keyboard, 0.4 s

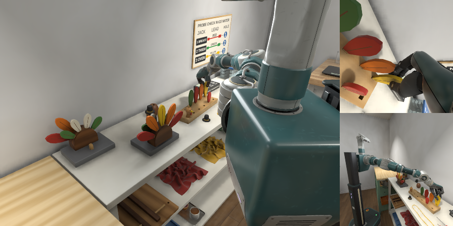R 209 518 1284, 30 86 40, -82 2 57, 4, tips 15 37 124, 23 56 126, 6 55 125, -10 40 63, -21 39 57. Base. Camera 619, 0 48 88, 100 0 0

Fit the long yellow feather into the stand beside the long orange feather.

> a1 r49 s5 x4 index 0 -1 -1 middle 0 -1 0 ring 0 0 -3 little -1 0 -2
